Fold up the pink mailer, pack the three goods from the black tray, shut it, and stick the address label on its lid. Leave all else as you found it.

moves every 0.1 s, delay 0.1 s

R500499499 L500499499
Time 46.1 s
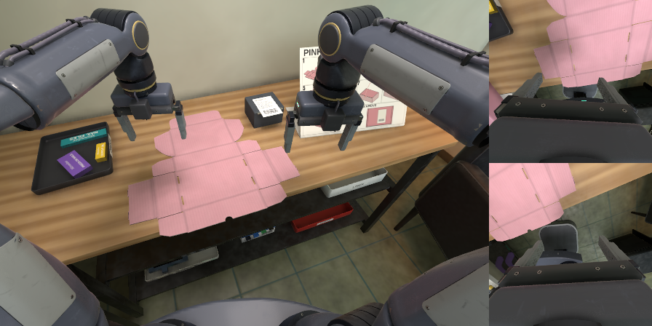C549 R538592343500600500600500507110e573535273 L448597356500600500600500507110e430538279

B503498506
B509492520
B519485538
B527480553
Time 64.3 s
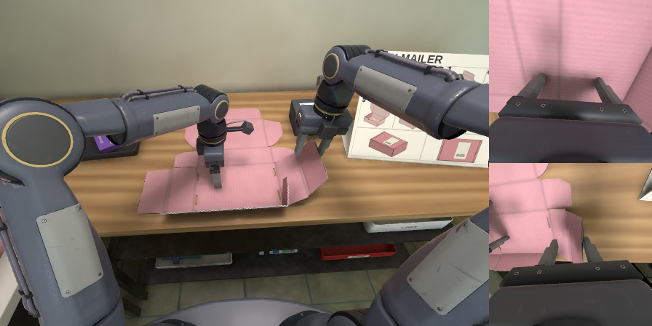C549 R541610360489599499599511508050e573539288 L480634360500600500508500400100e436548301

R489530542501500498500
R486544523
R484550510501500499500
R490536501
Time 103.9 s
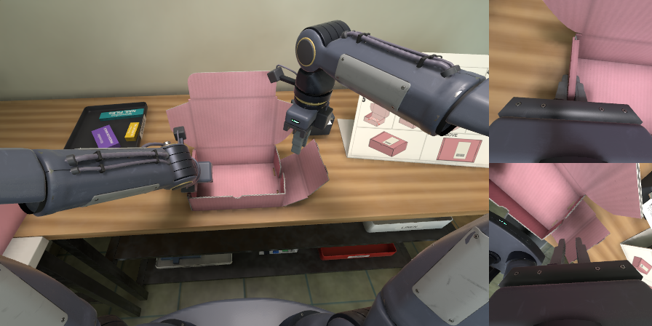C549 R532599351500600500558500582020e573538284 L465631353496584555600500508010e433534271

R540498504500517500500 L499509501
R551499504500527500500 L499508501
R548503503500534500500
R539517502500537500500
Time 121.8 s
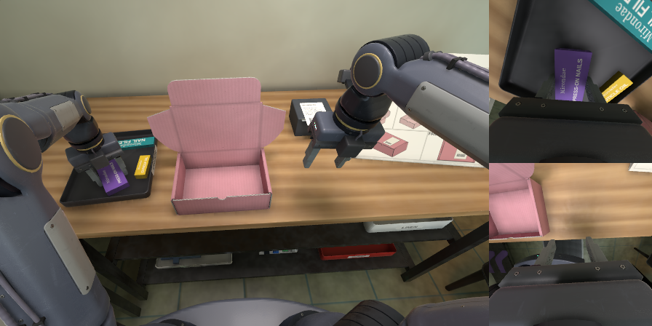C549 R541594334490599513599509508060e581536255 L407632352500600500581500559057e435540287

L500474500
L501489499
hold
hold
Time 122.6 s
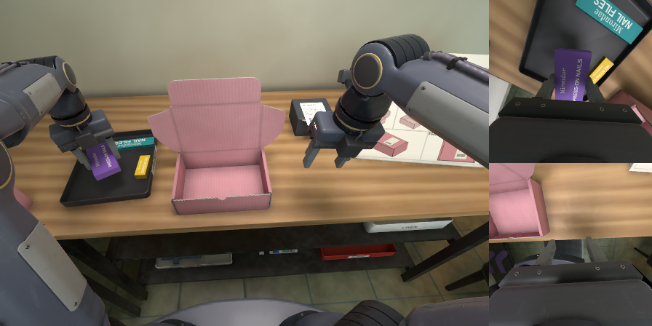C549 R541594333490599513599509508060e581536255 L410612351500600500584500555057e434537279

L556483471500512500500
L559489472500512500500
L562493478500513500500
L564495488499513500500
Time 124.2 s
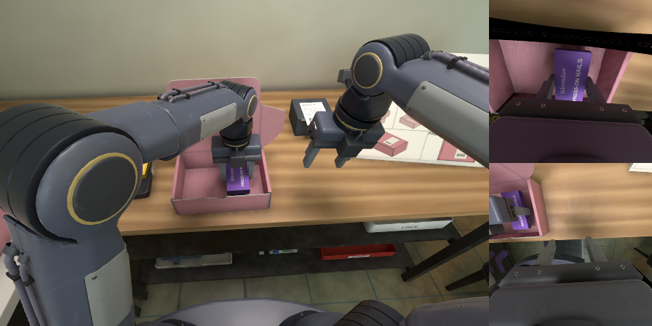C549 R541594334490599513599509508060e580536255 L495627347500600499600500509057e463537281

L499514499
L499508499501500500511
hold
L499500499500500500500
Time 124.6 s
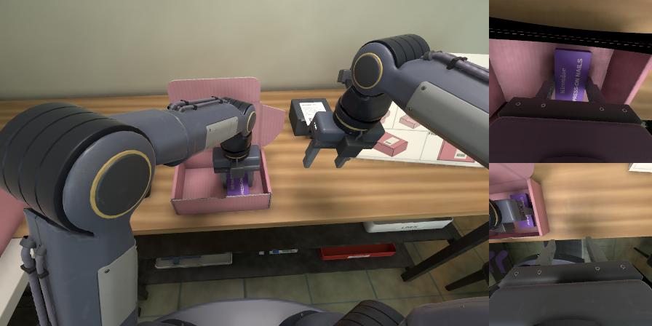C549 R541594334490599513599509508060e580536255 L495633347500600500600500509057e465539284

hold
L499497500
L499485499
L499470499
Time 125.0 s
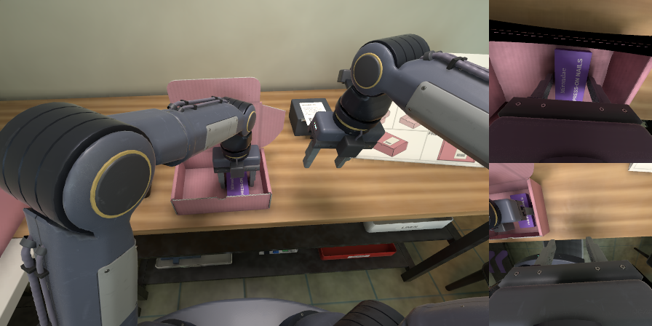C549 R541594334490599513599509508060e580536255 L494632347500600500600500509068e465539284

L500454499
L497445499500500500525
L483448497
L467456494500502500500
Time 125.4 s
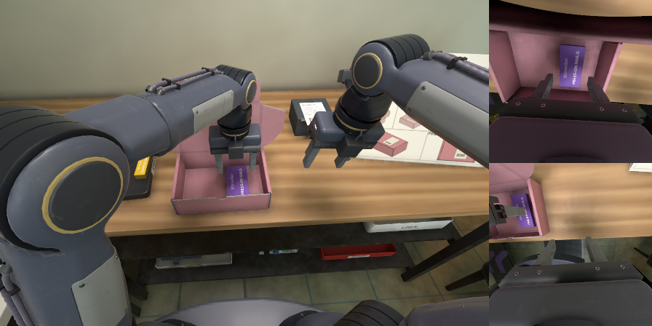C549 R541594334490599513599509508060e580536255 L494613347500600500600500509068e461536279

L452476491500511500500
L443491489500522500500
L440499488500530500500
L439500488500534501500
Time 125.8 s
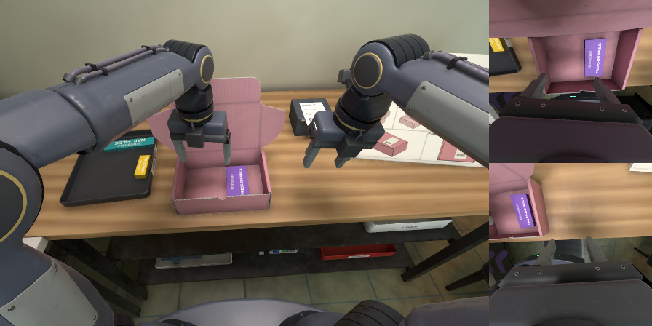C549 R541594334490599513599509508060e580536255 L474604343501600500599499488093e448533272

L438500488500536501500
L439499489500536500500
L439499495500537500500
L440500502500537501500
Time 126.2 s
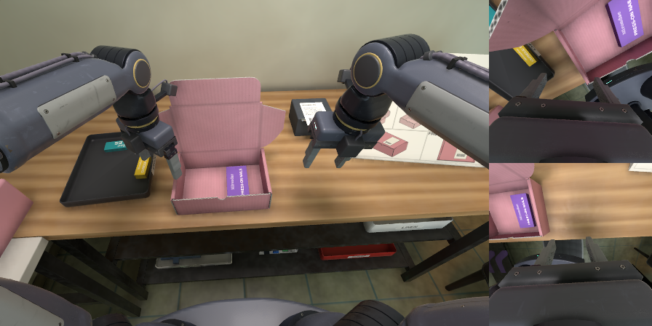C549 R541594334490599513599509508060e581536255 L448604339501600500581499441093e433533264

L442500515500537501500
L448501527500537501500
L461509536500536501500e509507538
L473520541500536501500
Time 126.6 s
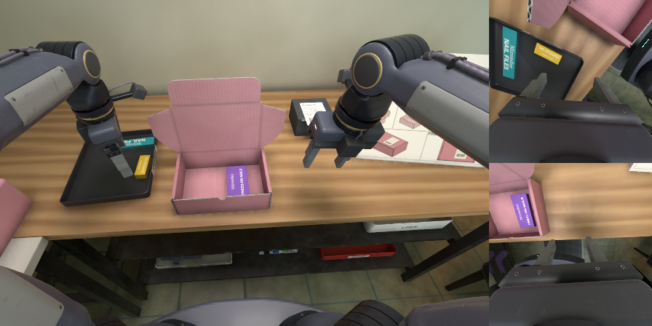C549 R541594334490599513599509508060e581536255 L426605346500600500541500409093e429534267

L496532538501527500500
L514539532501517500500
L517527519
L509510507
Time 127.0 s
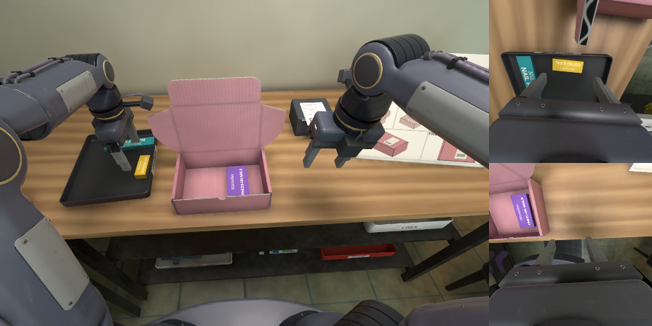C549 R541594334490599513599509508060e581536255 L425618361500600499508499400093e433539284

L502500500501500500500
hold
hold
hold
L501513499
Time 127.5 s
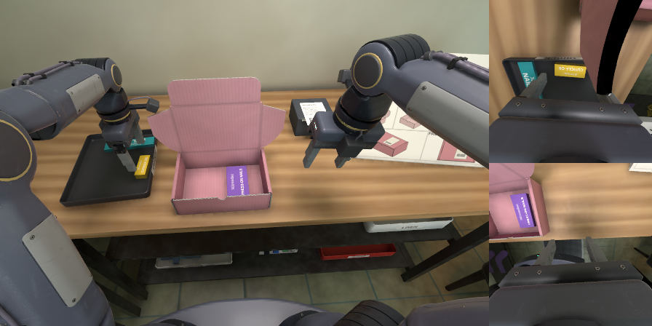C549 R541594333490599513599509508060e581536255 L425619361500600500508500400093e433540286

L501526498
L500531498
L500525498
L500516499
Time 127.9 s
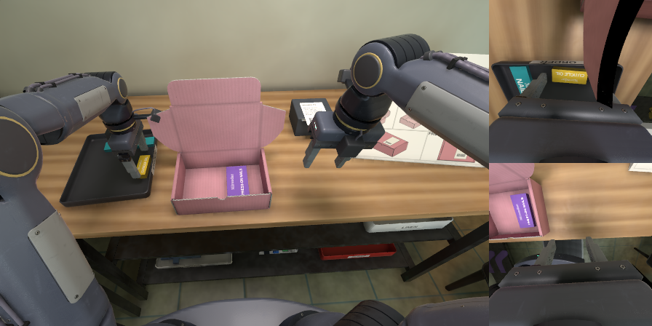C549 R541594334490599513599509508060e581536255 L426628361500600500508500400093e433541288

L500510499
L500504499
L500501499
hold
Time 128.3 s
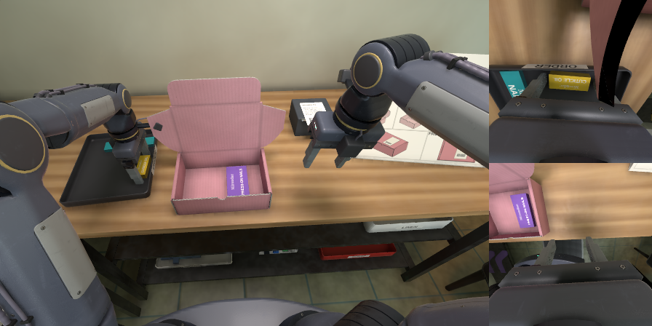C549 R541594333490599513599509508060e581536255 L426633361500600500508500400093e433542290

L500499499500500500497
hold
hold
L500499500500500500497
hold
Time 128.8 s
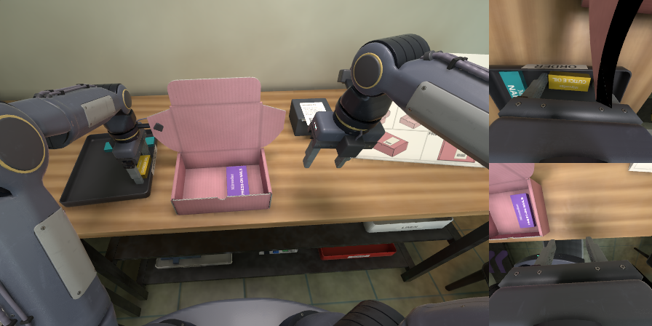C549 R541594333490599513599509508060e581536255 L426633361500600500508500400090e433542290

L500499499500500500497
hold
L500499499500500500497
hold
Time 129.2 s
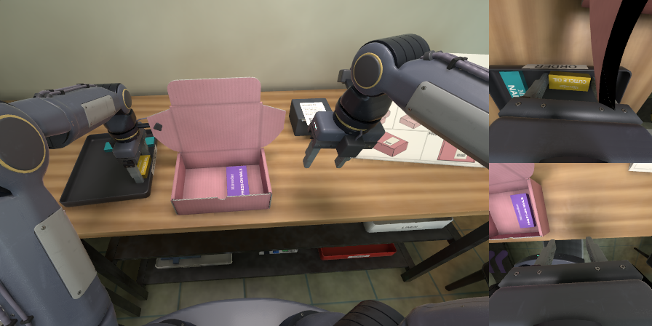C549 R541594333490599513599509508060e581536255 L426633361500600500508500400085e433542290

L500500499500500500497
hold
L499499499500500500497
hold
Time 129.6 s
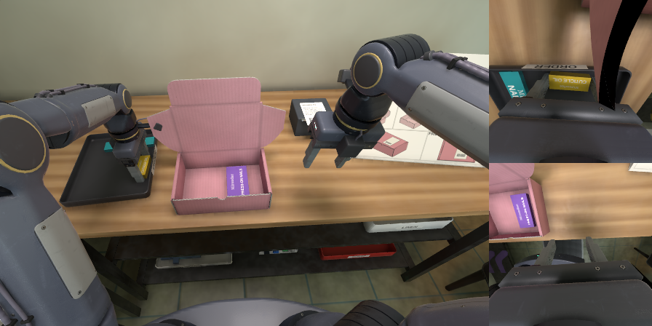C549 R541594333490599513599509508060e581536255 L426633361500600500508500400079e433542290

L500499500500500500497
hold
hold
L500497499
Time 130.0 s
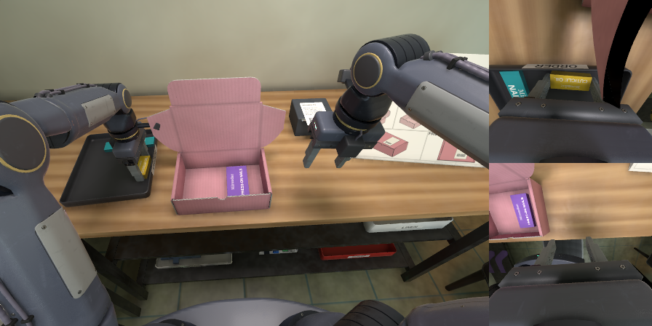C549 R541594333490599513599509508060e581536255 L426633361500600500508500400074e433542290

L500483499501500500497
L500469499
L500474499
L500490499
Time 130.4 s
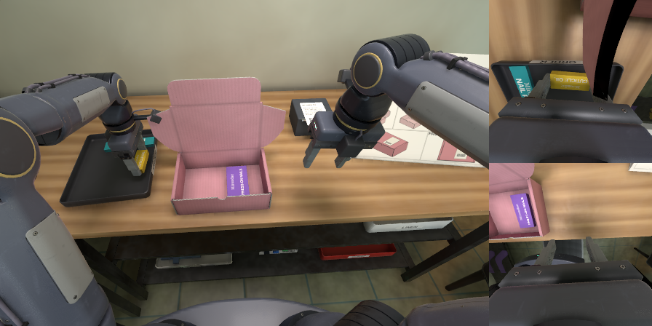C549 R541594333490599513599509508060e581536255 L426625361500600501508501400074e433540288

L500499499
hold
L500495499500498500500
L499475498500490500500
L496454494500480500500e505493487
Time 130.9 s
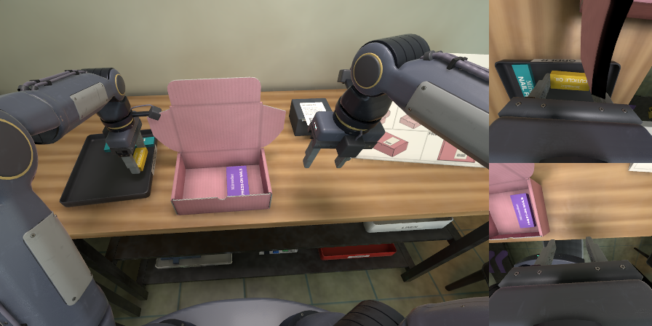C549 R541594334490599513599509508060e581536255 L426623361500600500509500400074e433540287

L489451480500470500500
L486463466500463500500
L504479457500459500500
L530491458499460500500
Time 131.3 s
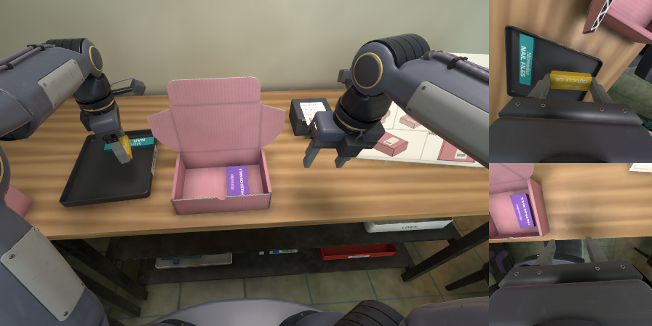C549 R541594333490599513599509508060e581536255 L422606354500600501547501412074e433536276

L549498465499460500500
L554500475499460500500
L558500489500460500500
L561499501500459500500
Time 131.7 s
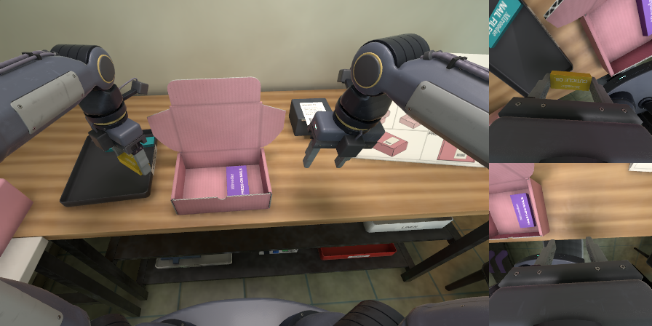C549 R541594334490599513599509508060e581536255 L438604340500600500587500451074e432533263

L562500510500462499500
L559505512500468499500
L547520510500481499500e534502520
L534537507
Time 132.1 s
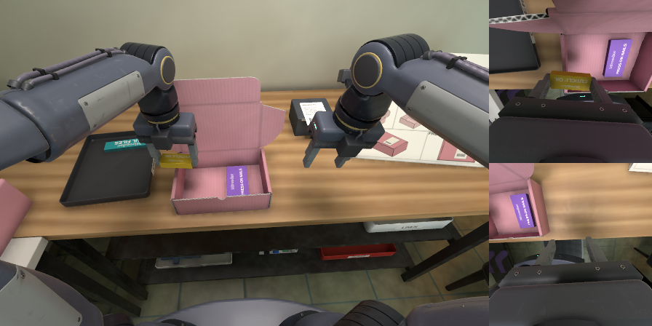C549 R541594334490599513599509508060e580536255 L463605343500600500600500503074e442532269

L519552504
L506555501
L499545499
L498528499
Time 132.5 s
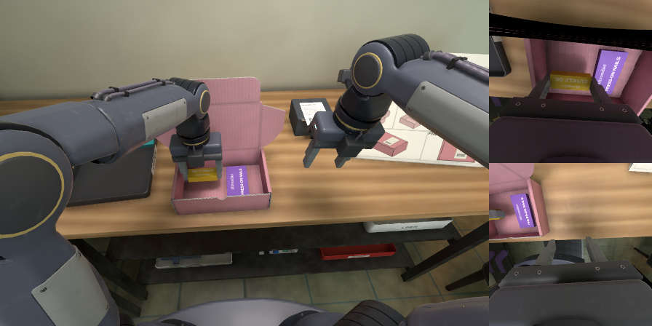C549 R541594334490599513599509508060e580536255 L473624345500600500600500509074e452534277

L499514499
L500508499500500500511
hold
hold
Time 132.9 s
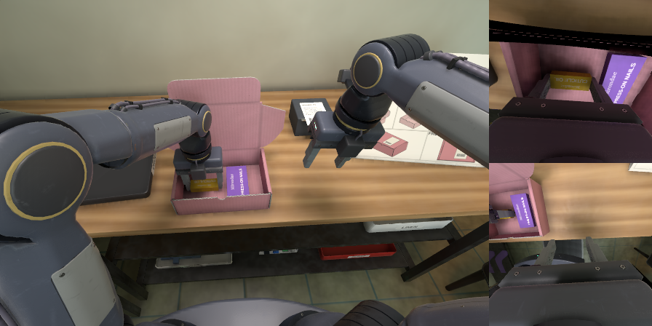C549 R541594334490599513599509508060e580536255 L473633345500600500600500509074e453535280

hold
L499497500
L499485499
L499470499
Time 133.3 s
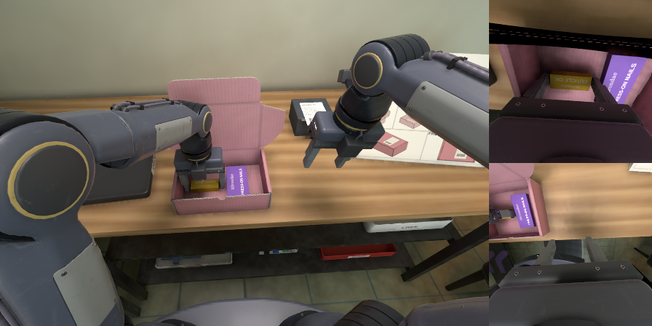C549 R541594334490599513599509508060e580536255 L473633345500600500600500509085e453535280

L500453499
L497444499500500500497
L483446495
L466458491500502500500
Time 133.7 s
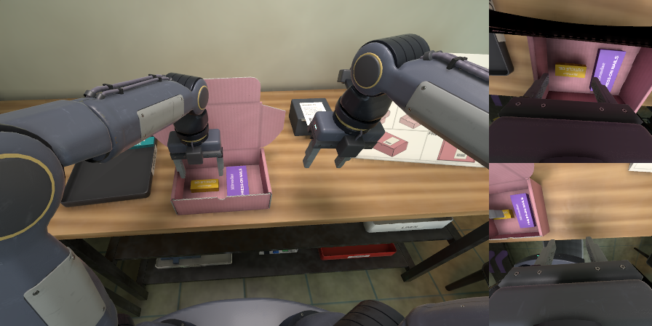C549 R541594334490599513599509508060e580536255 L472615345500600500600500509085e449533274

L451476487500510500500
L442491486500520500500
L437499488500528501497
L437500493500532501500
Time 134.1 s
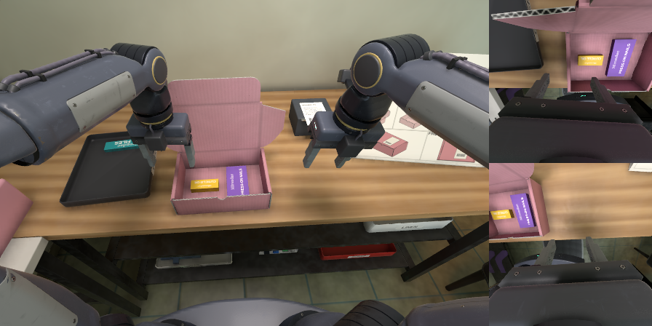C549 R541594334490599513599509508060e580536255 L454604341501600500600499495082e437532265

L440500505500533501497
L440500517500534500500e500503515
L444500526500534501497e506504529
L449502532500534501500
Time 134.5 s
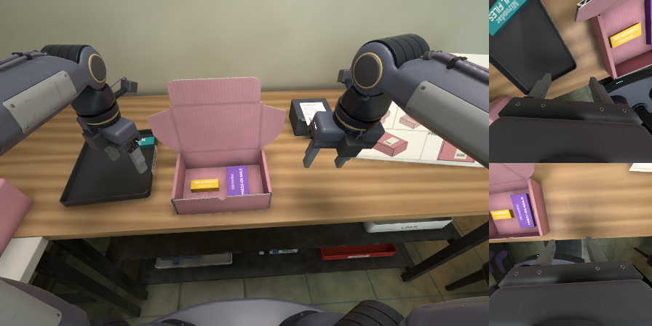C549 R541594334490599513599509508060e581536255 L429604342501600500587499450076e431533265

L458508541500534501497
L471515549500534500500
L484520555501534500497
L493524557501533500500
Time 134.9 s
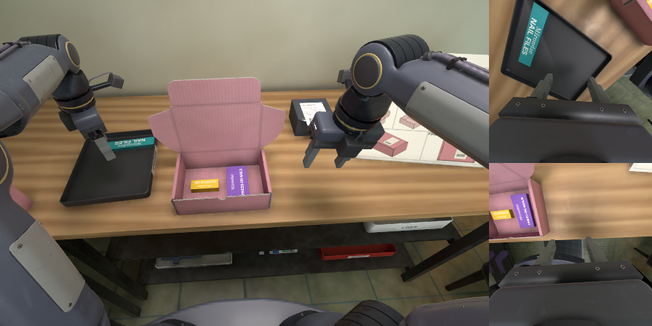C549 R541594334490599513599509508060e581536255 L411607358500600499554499416070e432539284

L497525558501525500497
L498524554501515500500
L499516536501507500497
hold
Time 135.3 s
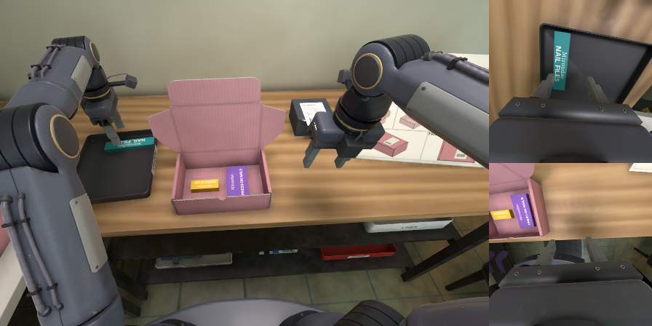C549 R541594333490599513599509508060e581536255 L408617381500600499521499402064e430555307

L502499501501500500497
hold
L501500500501500500497
hold
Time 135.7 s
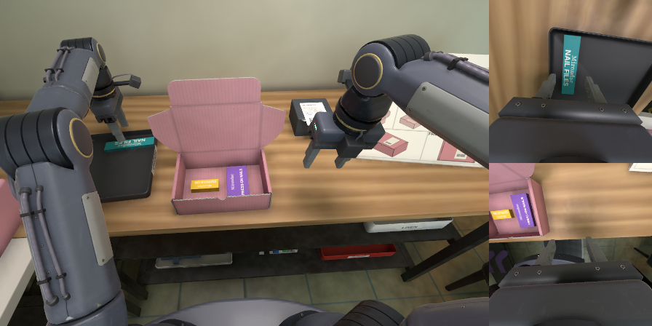C549 R541594333490599513599509508060e581536255 L408619385500600499519499402058e430558310

hold
L501513499500500500497
L502526499
L501530499
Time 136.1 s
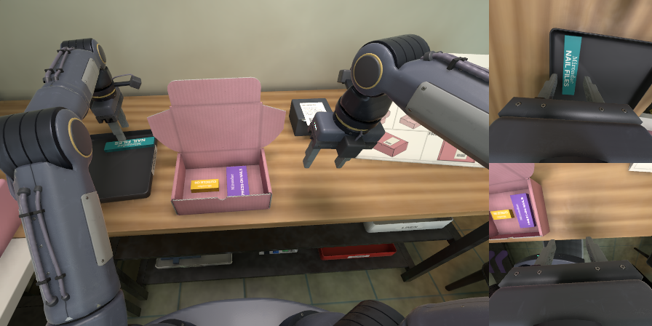C549 R541594333490599513599509508060e581536255 L408621385501600500519500402052e430558310

L500524499
L500516499
L500510499
hold
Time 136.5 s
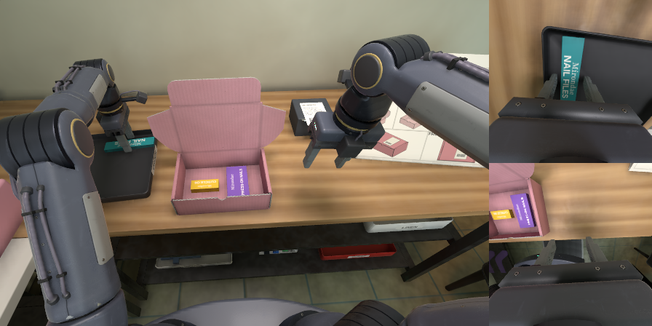C549 R541594333490599513599509508060e581536255 L408632385501600500519500402052e430559311

L500501499
hold
L501499499500500500497
hold
hold
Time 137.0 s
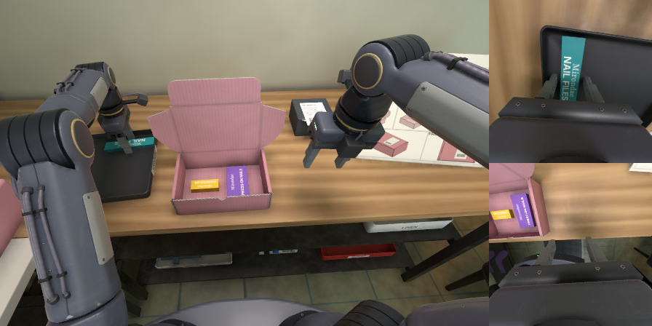C549 R541594333490599513599509508060e581536255 L408633385501600500519500402052e430559311

hold
hold
L500499499500500500497
hold
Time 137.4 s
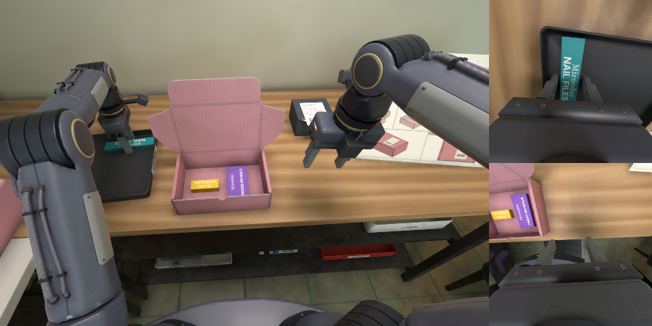C549 R541594333490599513599509508060e581536255 L408633385500600500519500402049e430559311

L500500499500500500497
hold
L500499499500500500497
hold
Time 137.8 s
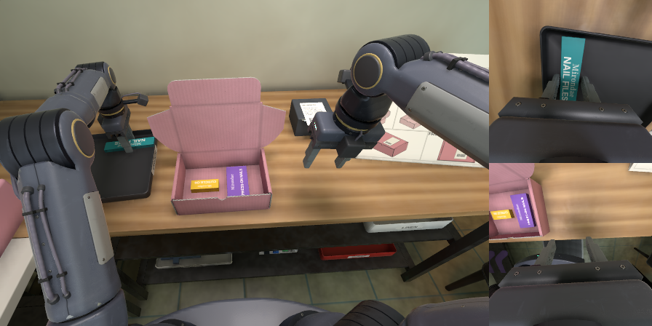C549 R541594333490599513599509508060e581536255 L408633385501600500519500402043e430559311

L500499499500500500497
hold
L500499499500500500497
hold
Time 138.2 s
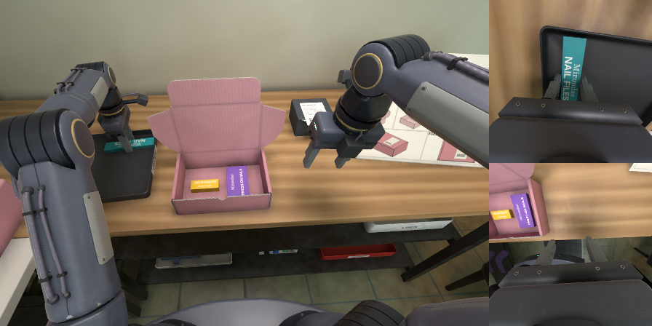C549 R541594333490599513599509508060e581536255 L408633385501600500519500402037e430559311

L500499500500500501497
hold
hold
L500491499
